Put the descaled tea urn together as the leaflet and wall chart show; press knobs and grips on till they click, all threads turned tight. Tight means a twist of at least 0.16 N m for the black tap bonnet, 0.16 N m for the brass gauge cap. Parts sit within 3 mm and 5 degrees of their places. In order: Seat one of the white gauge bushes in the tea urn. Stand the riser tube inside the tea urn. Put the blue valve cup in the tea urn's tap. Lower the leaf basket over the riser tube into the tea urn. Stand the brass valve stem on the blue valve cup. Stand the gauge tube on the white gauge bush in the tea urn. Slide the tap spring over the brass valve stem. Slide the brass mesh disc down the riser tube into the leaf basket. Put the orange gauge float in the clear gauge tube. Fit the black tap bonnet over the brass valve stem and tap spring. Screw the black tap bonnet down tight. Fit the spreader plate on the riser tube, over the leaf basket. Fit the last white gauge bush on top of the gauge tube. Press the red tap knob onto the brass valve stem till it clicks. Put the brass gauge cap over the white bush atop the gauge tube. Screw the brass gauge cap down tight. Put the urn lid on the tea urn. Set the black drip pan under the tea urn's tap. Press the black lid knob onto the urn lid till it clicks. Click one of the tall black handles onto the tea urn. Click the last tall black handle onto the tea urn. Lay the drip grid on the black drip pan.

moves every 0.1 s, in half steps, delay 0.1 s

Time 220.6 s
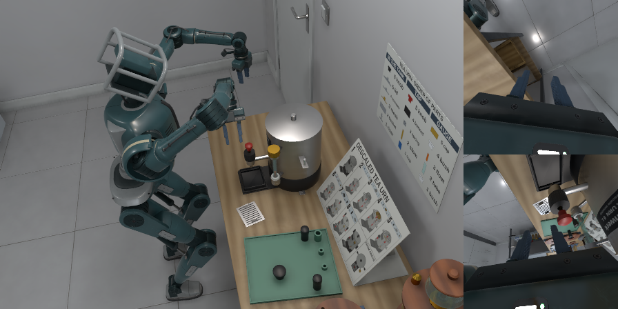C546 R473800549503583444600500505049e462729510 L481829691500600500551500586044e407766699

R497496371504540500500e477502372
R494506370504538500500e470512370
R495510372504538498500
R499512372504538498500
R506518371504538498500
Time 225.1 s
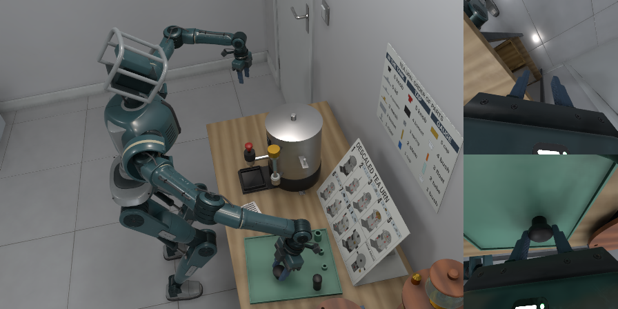C546 R504852442462591487533500406044e456775458 L481829691500600500551500586044e407766699

R500486500
R500470500
R501446502
R501426506
R504404518500496500500
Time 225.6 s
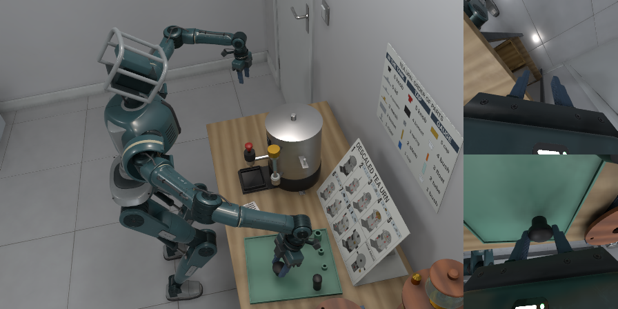C546 R504842442462591487533500406044e453771457 L481829691500600500551500586044e407766699

R506392537498488501500
R511394557498464501500
R516404572498442501500
R522416585501434502500
R524422593501434502500
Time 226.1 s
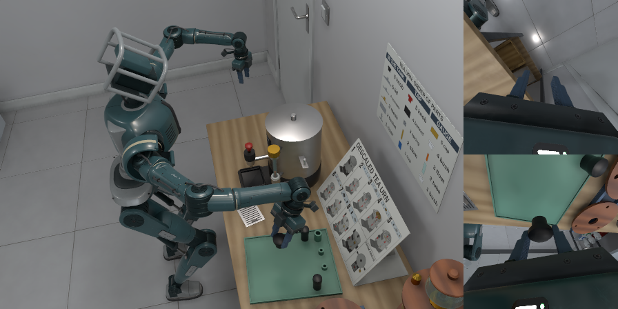C546 R507818455468591475560499420044e451762456 L481829691500600500551500586044e407766699

R523428595500436500500
R524428597500436500500
R524428597500436500500e521456541
R525430601500436500500e519454546
R525432601500436500500
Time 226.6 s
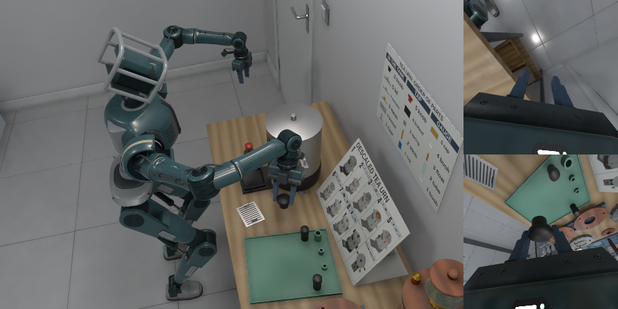C546 R515797483489591461596500473044e456749466 L481829691500600500551500586044e407766699

R527436604501436502500
R527440609501436502500e519458560
R529448613500436500500e513452565
R528454615499436498500e514460567
R529460617500436500500e515474566
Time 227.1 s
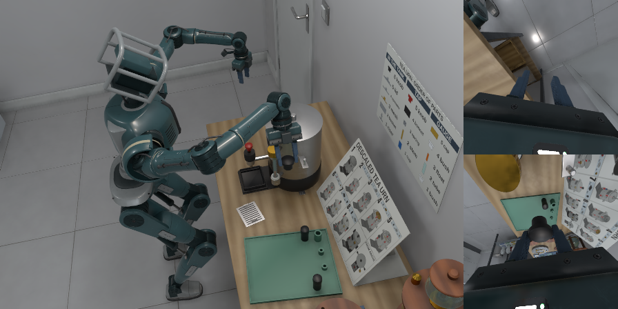C546 R522782512512591461595500531044e461738482 L481829691500600500551500586044e407766699

R528464621500436500500e518482567
R528466621500436500500e517486569
R528466621500436500500e514488571
R527466622500436500500
R525468614500440500500
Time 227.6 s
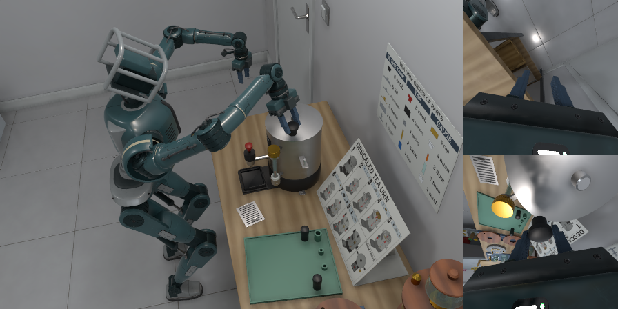C546 R530773544531591474562501578044e465735501 L481829691500600500551500586044e407766699

R521472601500446500500
R516480572500462500500
R510488544502476499500
R505494520
R501498506500496500500
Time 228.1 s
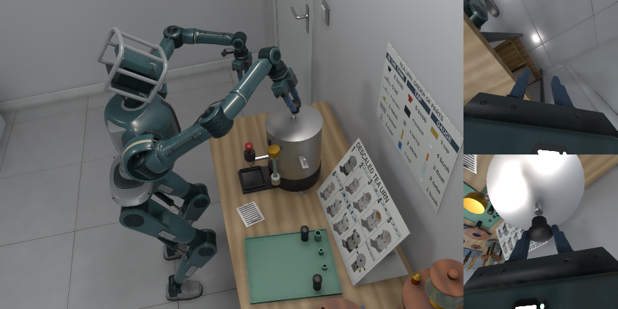C546 R533768561538591485536500593044e466735512 L481829691500600500551500586044e407766699

hold
hold
hold
R497504499
R496508500
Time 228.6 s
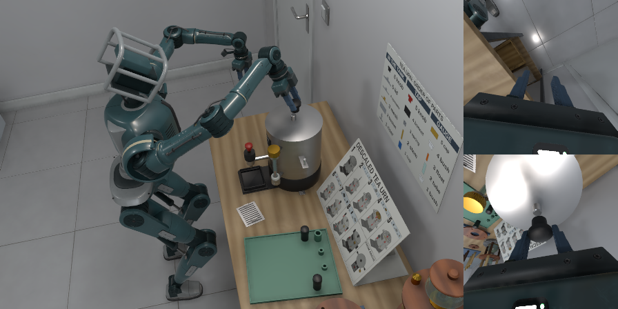C546 R533768561538591485535501594044e466735513 L481829691500600500551500586044e407766699

R494510501
R496510502
R496512502501500502500
R496512502
R498512501
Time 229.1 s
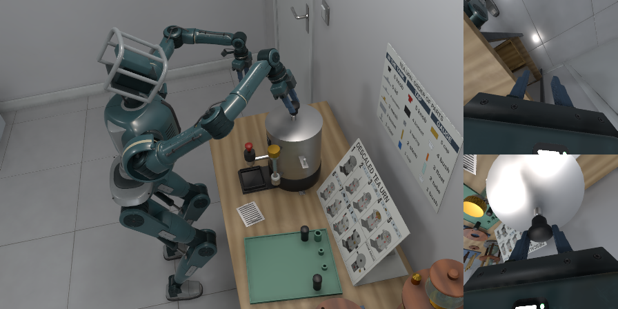C546 R532771562537592486535501594044e467736511 L481829691500600500551500586044e407766699

R500512500
R500512500
R500512500
R500512500
R500512500
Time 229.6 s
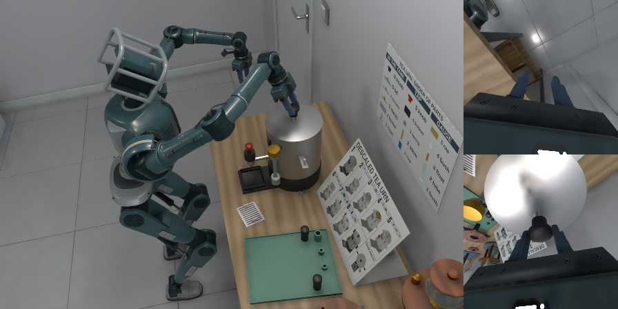C546 R532774562537592486535501594044e467737510 L481829691500600500551500586044e407766699

R500512500
R500512500
R500510500
R500510500
R500512500
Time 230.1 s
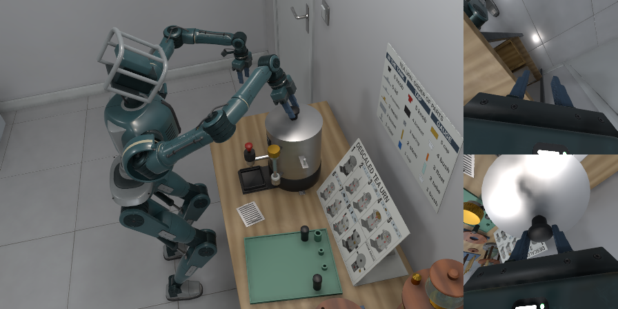C546 R532777562537592486535501594044e468738510 L481829691500600500551500586044e407766699

R500512500
R500512500
R500510500
R500500500
hold
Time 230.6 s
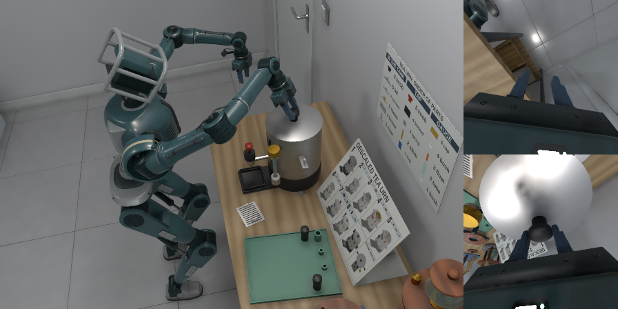C546 R532779562537592486535500594044e468739509 L481829691500600500551500586044e407766699

hold
hold
hold
hold
hold
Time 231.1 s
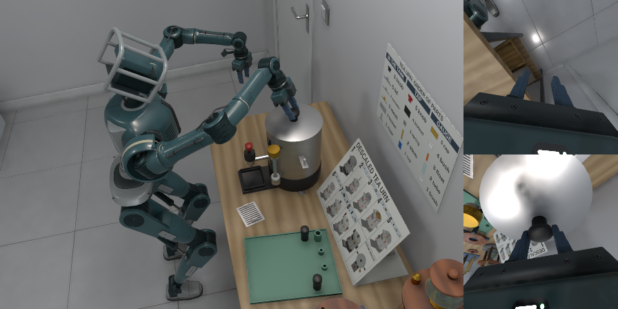C546 R532779562537592486535500594044e468739509 L481829691500600500551500586044e407766699

R500504500
R500508500
R500514500
R500518500
R500524500
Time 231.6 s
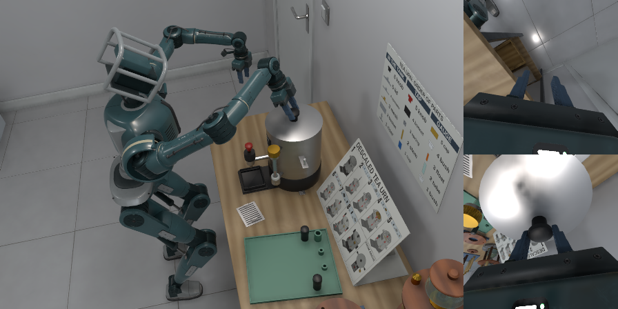C546 R532779562538591486535500594044e468739509 L481829691500600500551500586044e407766699

R500528500
R500532500
R500536500
R500542500
R502502499501500502500
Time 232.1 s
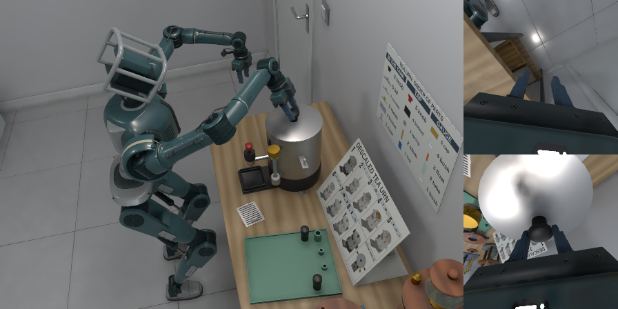C546 R532779562540591485535500594044e468739508 L481829691501600500551500586044e407766699

R502502499500500504500
hold
R498502501
hold
hold
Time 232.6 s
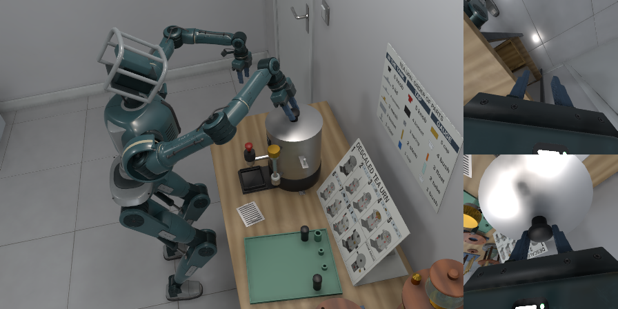C546 R532779562538591485535500594044e468739509 L481829691500600500551500586044e407766699

R498500501
R498498501
hold
R500496500499500503500
hold
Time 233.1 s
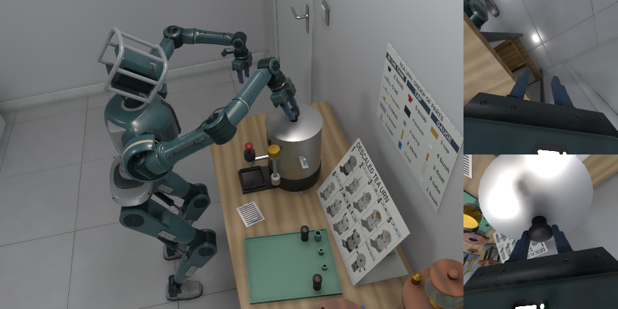C546 R532779562538592485535500594044e468739509 L481829691500600500551500586044e407766699

hold
hold
R500496500
hold
R498494501
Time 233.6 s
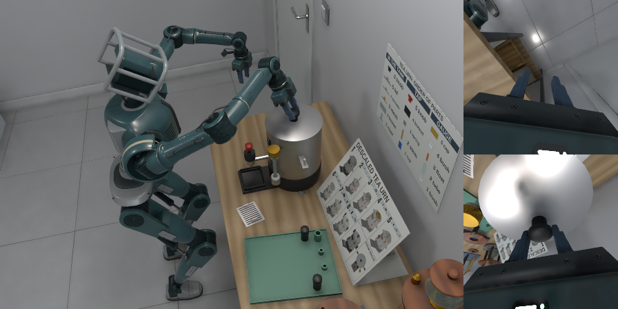C546 R532779562537592485535501594044e468739509 L481829691500600500551500586044e407766699

R498496501
hold
hold
R500500500502500499500
R500502500502500499515
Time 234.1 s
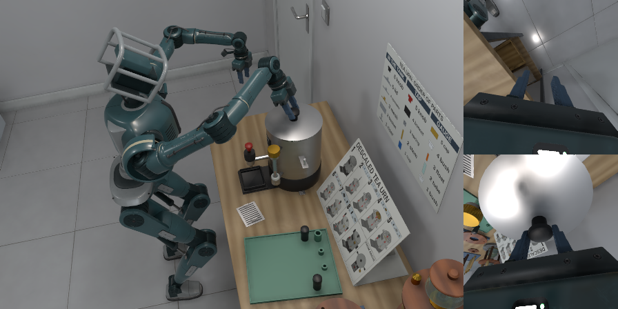C546 R532778562537592485535501594044e468739509 L481829691500600500551500586044e407766699

hold
hold
hold
R500500500
R500488500
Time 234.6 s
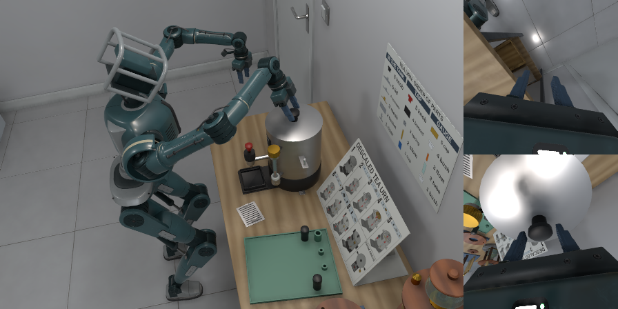C546 R532779562537592486535500594059e468739509 L481829691500600500551500586044e407766699

R499472498
R499454485
R501448464500500500486
R504474425500508500500
R505508394500518500500
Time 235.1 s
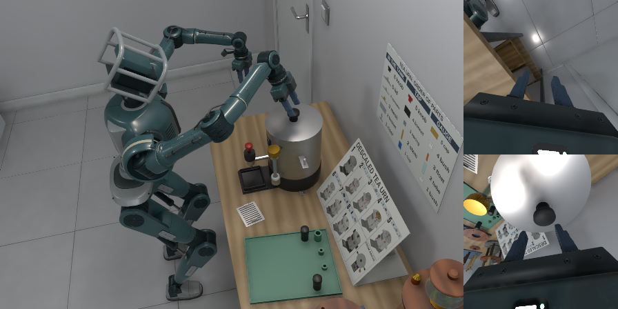C546 R532769557537592486536500593051e466736508 L481829691500600500551500586044e407766699

R506532378500520500500
R505540378500518500500
R505544378500518500500
R506542380500518500500e478522420
R506542382500516500500e474522426
